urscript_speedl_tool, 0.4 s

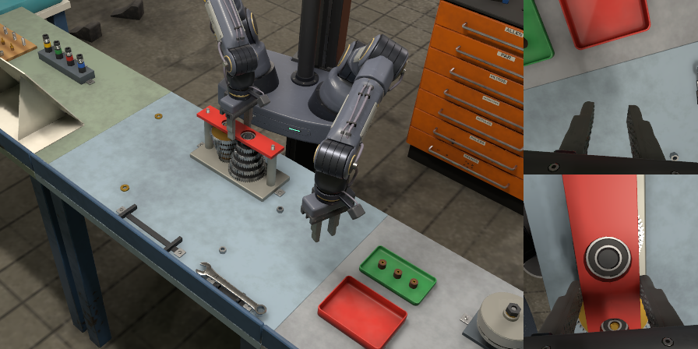R -26 1100 1374, -1 100 0, -64 -1 -77, 56. L 176 1075 975, 0 100 0, -88 0 -48, 33. Base. Camera 1246, 2 68 74, 100 -3 0

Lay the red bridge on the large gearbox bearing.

speedl(in_tool([0.001, 0.004, 0.004, 0.00, 0.00, -0.01]), a=5) # right
rq_move(149) # right
speedl(in_tool([0.000, 0.000, 0.000, 0.00, 0.00, 0.00]), a=5) # left
rq_move(179) # left
set_base([0.000, 0.000, 0.000])
